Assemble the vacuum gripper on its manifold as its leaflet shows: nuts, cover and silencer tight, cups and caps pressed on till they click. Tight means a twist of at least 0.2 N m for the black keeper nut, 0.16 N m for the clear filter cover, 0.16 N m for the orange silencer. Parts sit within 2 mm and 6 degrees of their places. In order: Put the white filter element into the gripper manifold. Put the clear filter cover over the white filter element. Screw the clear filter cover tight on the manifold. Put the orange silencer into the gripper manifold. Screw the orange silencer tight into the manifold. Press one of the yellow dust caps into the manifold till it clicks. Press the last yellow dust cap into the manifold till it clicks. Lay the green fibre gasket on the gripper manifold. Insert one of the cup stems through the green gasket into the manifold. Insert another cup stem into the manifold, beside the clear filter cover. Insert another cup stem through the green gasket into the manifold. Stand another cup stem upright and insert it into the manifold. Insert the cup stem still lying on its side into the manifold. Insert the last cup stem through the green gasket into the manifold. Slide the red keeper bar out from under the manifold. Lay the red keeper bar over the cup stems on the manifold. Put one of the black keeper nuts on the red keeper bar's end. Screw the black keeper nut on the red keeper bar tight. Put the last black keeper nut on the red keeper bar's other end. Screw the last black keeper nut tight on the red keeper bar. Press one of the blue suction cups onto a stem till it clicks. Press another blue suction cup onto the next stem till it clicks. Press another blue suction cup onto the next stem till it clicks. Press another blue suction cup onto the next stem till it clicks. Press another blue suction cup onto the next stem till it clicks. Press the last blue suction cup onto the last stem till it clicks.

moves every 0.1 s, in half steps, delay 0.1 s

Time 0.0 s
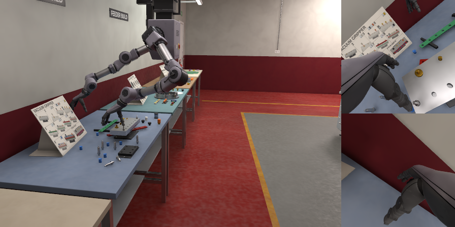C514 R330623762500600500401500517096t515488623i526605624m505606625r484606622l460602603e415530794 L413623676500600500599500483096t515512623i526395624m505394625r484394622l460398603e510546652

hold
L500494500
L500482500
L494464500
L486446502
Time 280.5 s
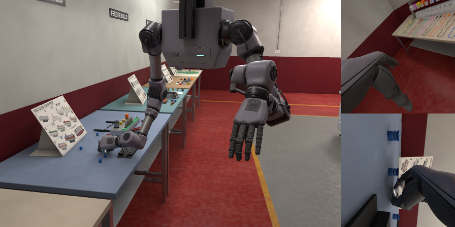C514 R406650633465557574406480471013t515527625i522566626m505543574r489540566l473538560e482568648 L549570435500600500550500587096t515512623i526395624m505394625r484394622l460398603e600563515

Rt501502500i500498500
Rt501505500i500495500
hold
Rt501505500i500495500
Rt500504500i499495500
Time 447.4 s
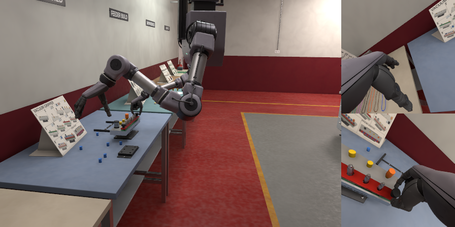C514 R439624748501600501404501527016t515525624i522568626m505544574r489540566l473538559e541552744 L424570526500600500600500509096t515512623i526395624m505394625r484394622l460398603e518563530

R496498501497416500500
R496498501497418500500
R497498500499418499500
R497498497499416499500
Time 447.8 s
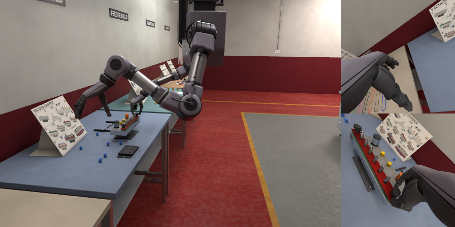C514 R439624748500600501409501459016t515525624i522568626m505544574r489540566l473538559e533541755 L424570526500600500600500509096t515512623i526395624m505394625r484394622l460398603e518563530

R496496496497412500500
R496496496497400500500
R499496496499390499500
R499498493497386497500
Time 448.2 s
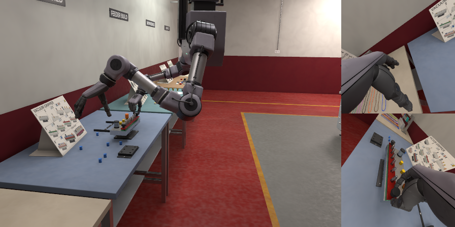C514 R439624748499600501450501413016t515525624i522568626m505544574r489540566l473538559e520544753 L424570526500600500600500509096t515512623i526395624m505394625r484394622l460398603e517564530

R500498494499390496500t500502500i500498500
R500498494500408497500t500505500i500495500
R502496496500436497500
R501498499500488497500t500501500i500499500
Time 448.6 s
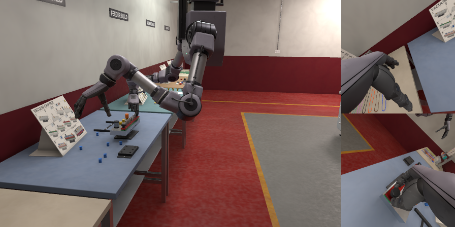C514 R438624747499600500522500402013t515527624i522566626m505544574r489540566l473538559e501552741 L423570526500600500600500509096t515512623i526395624m505394625r484394622l460398603e517564530

R499500501500540497500t500508498i499492497m500500499r500500499l500500499
R501500504501580499500t501517495i499485494m500500497r500500497l500500497
R501500504500602500500t502521493i498480492
R501498504499610501500t504519494m500500497r500500497
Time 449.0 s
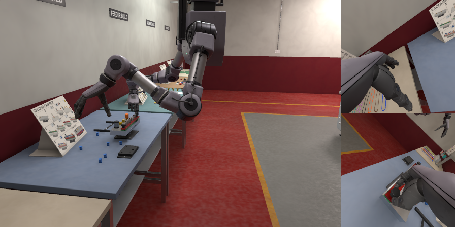C514 R438624747500600501505501400010t514529624i522563625m505544573r489540565l473538558e505551744 L423570526500600500600500509096t515512623i526395624m505394625r484394622l460398603e518563530

R501498504499612501500t505519494i498481493m500500497r500500497l500500498
R501498504499604501500t506519494m500500497l500500498
R501498504499594501500i498480493m500500497r500500497l500500498
R500500503500588503500m500500497r500501497l500501498
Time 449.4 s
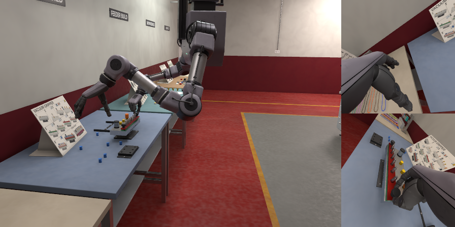C514 R439624748501600501435501424009t513530624i522563625m505544569r489540561l473538555e524541755 L424570526500600500600500509096t515512623i526395624m505394625r484394622l460398603e518563530

R501500501500586503500
R503498500500582503500t505517495i499481493m500500497r500501497l500501498
R501498499500582503500t505516495i499483493m500500497r500501498l500501498
R501500499501586501500t505515496i499484494
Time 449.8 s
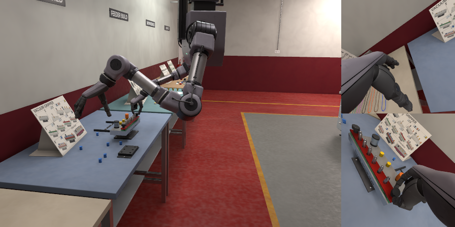C514 R439624748501600500403501474009t513530624i522563625m505544565r488541558l473539553e536542753 L424570526500600500600500509096t515512623i526395624m505394625r484394622l460398603e518563530

R501500499501588501500t505514496i499485495m500501498r500501499
R501500499501600501500t505515496i499484495l500501499
R501500499501608501500t505516495i499484494
R501500499501614501500
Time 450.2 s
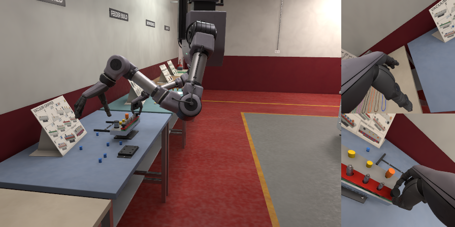C514 R440624748501600499404501528010t514530624i522563625m505545563r488542556l472540551e542555741 L424570526500600500600500509096t515512623i526395624m505394625r484394622l460398603e518563530

R501500499501614499500
R500498497501614499500t505515496i499486495
R500498497501612499500t505516495i499485495
R499500496501616499500t505518494i499484494
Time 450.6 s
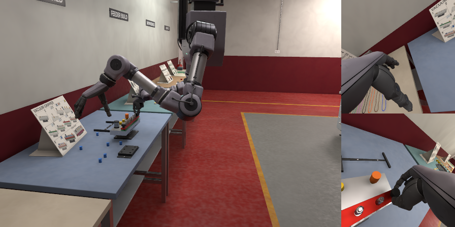C514 R440624748500600499461501592010t514529624i522563625m505545562r488543556l472540551e532569721 L424570526500600500600500509096t515512623i526395624m505394625r484394622l460398603e518563530

R499498496501612499500t503513496i499489496
R499498496503592497500t501504499i500497499
R499498499501570499500t500499500i500501500
R499498499501540499500
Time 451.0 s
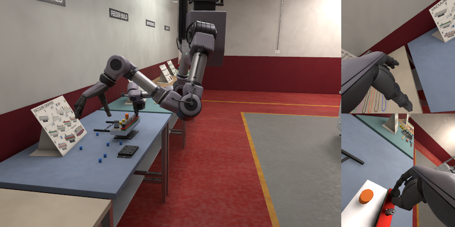C514 R440624747499600500534501594011t514529624i522563625m505545562r488543556l472540551e513573711 L424570526500600500600500509096t515512623i526395624m505394625r484394622l460398603e518564530

Rt501499500
Rt501499500i500501500
Rt501498500i500502500
R500500500499494499500t500497500i500502500
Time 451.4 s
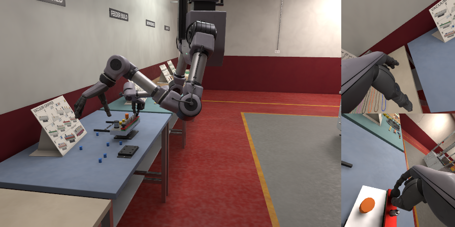C514 R440624747500600500550500587013t514527624i522565625m505545562r488543556l472540551e508572710 L424570526500600500600500509096t515512623i526395624m505394625r484394622l460398603e518563530

R500500500499470499500t500498500
R500500503500442500500t500499500m500499505r500498504l500498503
R501502504500412500500i500501500m500499506r500499505l500499504
R501500504500390500500m500500506r500499505l500499504
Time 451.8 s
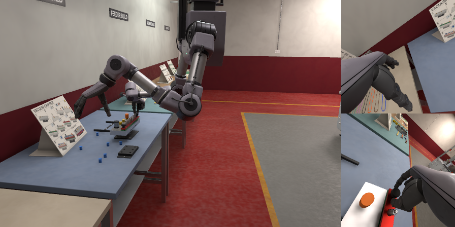C514 R440624747500600500532500595016t514525624i522567625m505545563r488542556l472540551e513573711 L423570526500600500600500509096t515512623i526395624m505394625r484394622l460398603e517563530

R501500504500378503500m500500506r500499506l500499505
R498498504500378503500m500500505r500499505
R497498503499378501500m500499505r500499504l500499504
R496498501499378501500
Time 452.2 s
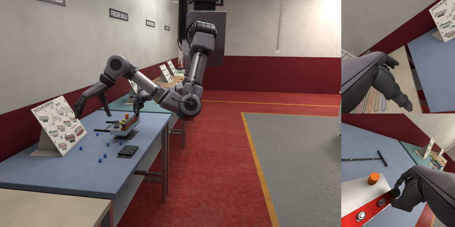C514 R440625748501600500453500588017t514524624i522568625m505544572r489540564l473538557e534568722 L424570526500600500600500509096t515512623i526395624m505394625r484394622l460398603e518563530

R497498500497378503500
R497498500497380503500
R496496501497396503500
R494496500499414501500
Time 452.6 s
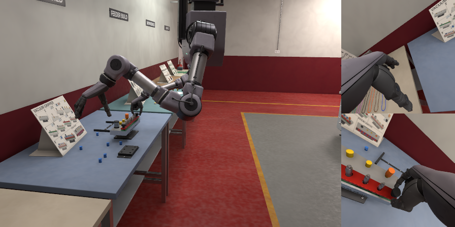C514 R440625748501600501402501521016t514524624i522568625m505543574r489540566l473538559e541552743 L424570526500600500600500509096t515512623i526395624m505394625r484394622l460398603e518563530

R497498500497420500500
R497500500497422500500
R496498501497422500500
R496498498499422499500
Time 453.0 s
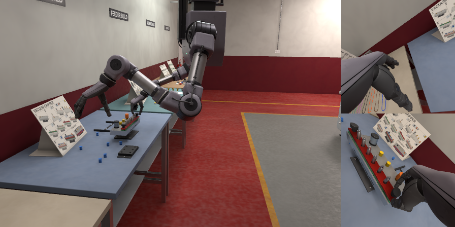C514 R439625748500600501407501464016t514524624i522568625m505543574r489540566l473538559e534541754 L424570526500600500600500509096t515512623i526395624m505394625r484394622l460398603e517563530

R497496497497426500500
R499496496497432500500
R497496497497456500500
R497496497499482499500
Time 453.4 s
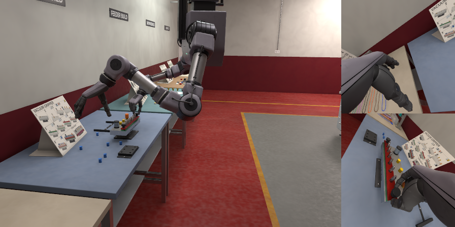C514 R439624748499600501438500422016t514524624i522568625m505543574r489540566l473538559e524542755 L424570526500600500600500509096t515512623i526395624m505394625r484394622l460398603e517563530

R501500499499496499500
hold
R500500500
Ri500499500
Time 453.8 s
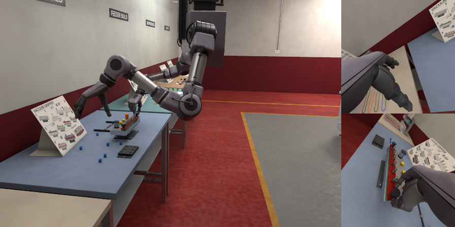C514 R439624747500600500445500417016t514524624i522568625m505543574r489540566l473538559e522543754 L424570526500600500600500509096t515512623i526395624m505394625r484394622l460398603e518563530

Rt501504500i500496500
R501500501t500508500i499492500
Rt500510500i499490500
Rt501504499i500496498
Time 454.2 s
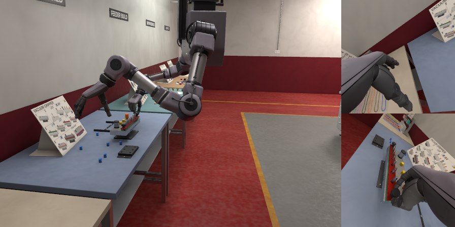C514 R439624747500600500444500417011t515527624i522564626m505543574r489540566l473538559e522543754 L424570526500600500600500509096t515512623i526395624m505394625r484394622l460398603e518563530

Rt503517494i499483492m500500497r500500498l500500498
Rt504529488i498471485r500500497
Rt504533485i497468483m500500497l500500497
Rt505533485i497467483m500500497r500500497
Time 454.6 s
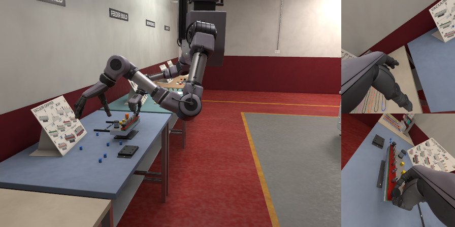C514 R439624747500600500444500417009t514530624i522563625m505543572r489540563l473538558e522543754 L424570526500600500600500509096t515512623i526395624m505394625r484394622l460398603e518563530

Rt506533486m500500497r500500497l500500498
R497498500500502500500m500500497l500500498
R499498501500516500500t508532486m500500497r500500497l500500498
R499500501500536500500
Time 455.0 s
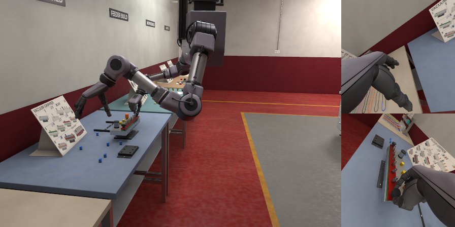C514 R439624747500600500444500417008t512530623i522562625m505543569r489540561l473538555e522542754 L424570526500600500600500509096t515512623i526395624m505394625r484394622l460398603e518563530

R500500503501558499500m500500497r500501497l500501498
R500500503503574500500
R500500503501578501500t509533486m500500497l500501498
R500500503500574503500m500501498r500501499l500501498
